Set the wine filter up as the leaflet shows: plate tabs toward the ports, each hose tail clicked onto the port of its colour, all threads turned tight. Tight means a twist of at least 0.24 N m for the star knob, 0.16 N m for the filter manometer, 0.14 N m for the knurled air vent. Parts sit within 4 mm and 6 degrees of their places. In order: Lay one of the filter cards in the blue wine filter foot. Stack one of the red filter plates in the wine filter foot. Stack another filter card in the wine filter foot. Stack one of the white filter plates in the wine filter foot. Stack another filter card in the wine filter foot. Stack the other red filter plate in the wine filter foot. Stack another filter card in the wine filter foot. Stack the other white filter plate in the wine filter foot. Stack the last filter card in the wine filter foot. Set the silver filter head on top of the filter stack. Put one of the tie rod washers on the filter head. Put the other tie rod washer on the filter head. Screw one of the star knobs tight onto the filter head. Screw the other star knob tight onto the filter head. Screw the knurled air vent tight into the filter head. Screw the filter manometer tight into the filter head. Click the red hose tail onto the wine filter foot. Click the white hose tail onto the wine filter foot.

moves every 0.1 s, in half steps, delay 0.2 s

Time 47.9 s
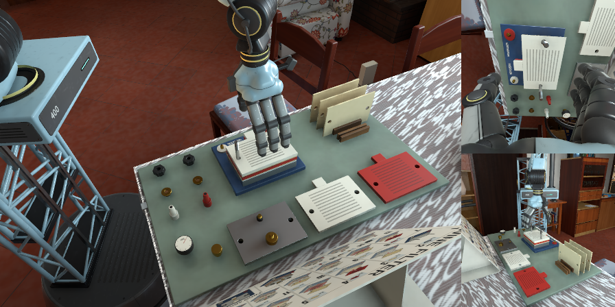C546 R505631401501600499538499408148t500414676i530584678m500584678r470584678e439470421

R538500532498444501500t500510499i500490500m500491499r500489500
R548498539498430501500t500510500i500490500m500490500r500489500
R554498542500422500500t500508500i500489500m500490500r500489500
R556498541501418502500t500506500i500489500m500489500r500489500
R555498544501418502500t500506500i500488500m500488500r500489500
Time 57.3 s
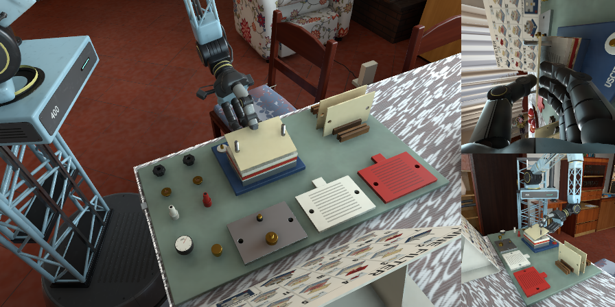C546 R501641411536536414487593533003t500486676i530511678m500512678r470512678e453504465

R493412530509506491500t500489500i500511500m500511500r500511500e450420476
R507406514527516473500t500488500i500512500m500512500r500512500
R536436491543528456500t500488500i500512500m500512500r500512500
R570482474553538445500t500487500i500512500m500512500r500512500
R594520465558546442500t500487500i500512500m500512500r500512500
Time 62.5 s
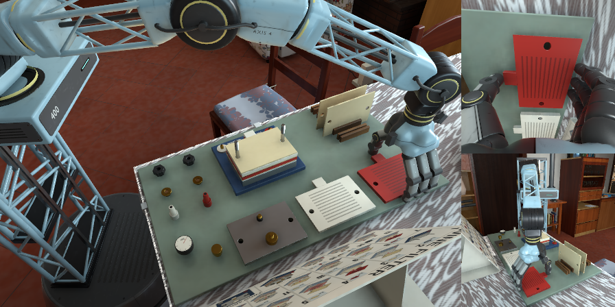C546 R593665385501600500537499407134t500419675i530577678m500577678r470578678e486554392

Rt500536503i500480503m500480503r500483503
Rt500535502i500479502m500479502r500483502
Ri500480502m500480502
Rt500533502
Rt500532502i500481502m500481502r500484502
Rt500530502i500482502m500482502r500485502
Rt500528502i500483502m500483502r500486502
R499502503t500527502r500487502
R499498503t500526503i500484502m500484502
R499492503r500488502
R499486503t500525503
R501478502t500523503i500486502m500486502r500489502
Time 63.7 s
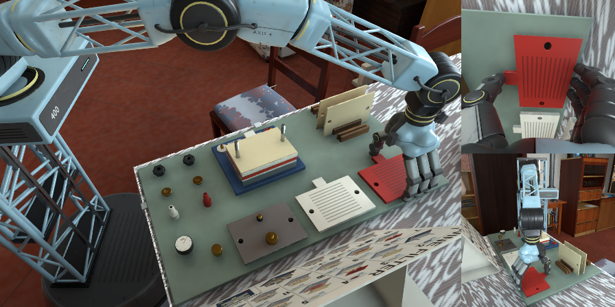C546 R593665385500600500537500407130t500422676i530575678m500575678r470575679e486554391

R502476499
R501478497
hold
hold
hold
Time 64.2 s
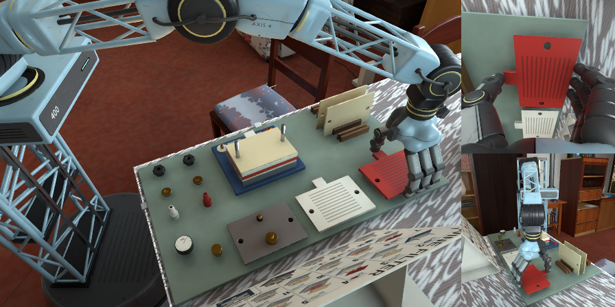C546 R593661385501600499537499407130t500422676i530575678m500575678r470575679e485550392

hold
R496474502
R490452503
R469432504e479408484
R447432506e468386480
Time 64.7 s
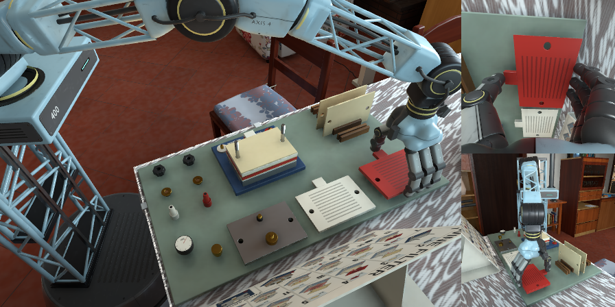C546 R593660385501600499537499407130t500422676i530575678m500575678r470575679e485549392

R427438510
R415448513
R406456513
R404458509
R405458511
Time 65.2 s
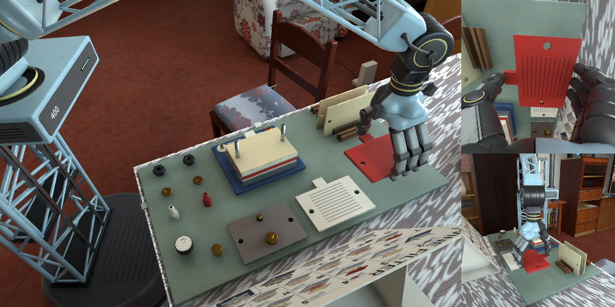C546 R579645387502600499537498407130t500422676i530575678m500575678r470575679e477521389

R406458513
R406458513e443416497
R406458513
R406458513
R408458512
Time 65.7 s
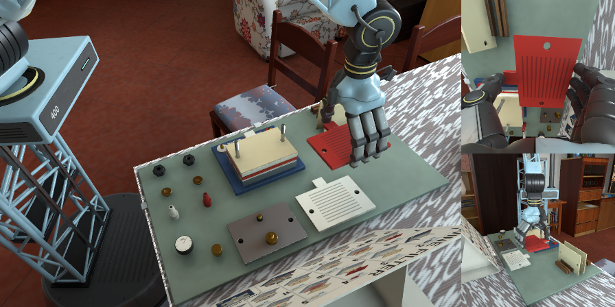C546 R555635390502600499538498407130t500422676i530575678m500575678r470575679e463496390

R408458512
R408458512
R406460513t500522503i500487502m500487502
R406460513
R406460513e428444504
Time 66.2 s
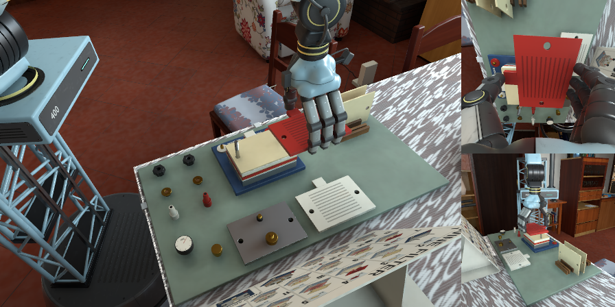C546 R531624394502600499538498407130t500422676i530575678m500575678r470575679e446477392

R406462513
R410482511
R417508512
R442536509
R467550505
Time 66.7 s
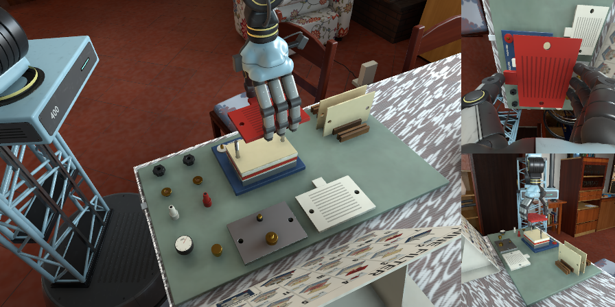C546 R508616397502600499538498407130t500421676i530575678m500575678r470575679e428463394

R487548502
R496536502
R497518499
hold
hold
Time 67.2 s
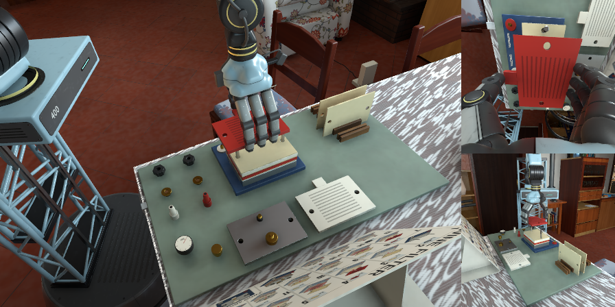C546 R499626399501600499538499407130t500421676i530575678m500575678r470575679e431464395

R500498500
hold
R509502505
R528506511502500499500
R537512515503500501500
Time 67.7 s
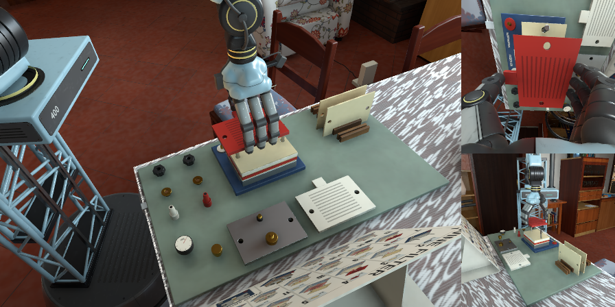C546 R499627399501600499538499407130t500421676i530575678m500575678r470575679e431465395

R530518512
R516520505
R505522502
R503526501
R500536500
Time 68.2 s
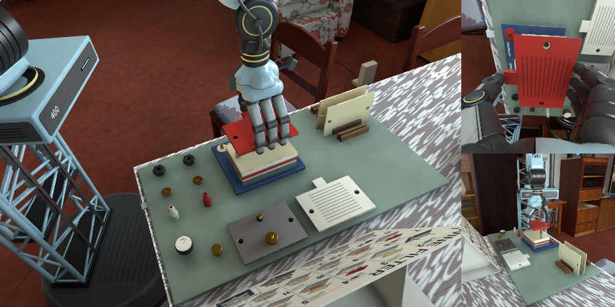C546 R505631401500600500538500407130t500421676i530575678m500575678r470575679e437469395

R500546500
R500550500e531530491
R498548501e531528491
R500536500e523522497
R498524501e516514501
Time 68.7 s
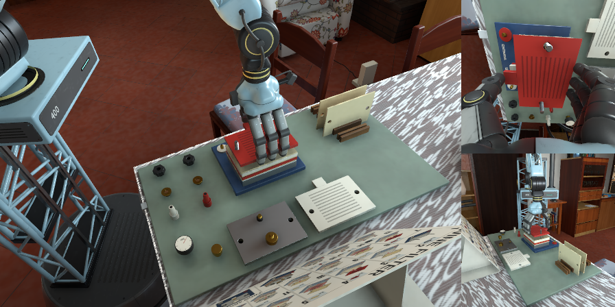C546 R506642401500600500538500407130t500421676i530575678m500575678r470575679e444475394

Re505506502
hold
hold
hold
Rt500518502i500490501m500490501r500492501
R500500500500498500500t500507502i500496501m500496501r500497501
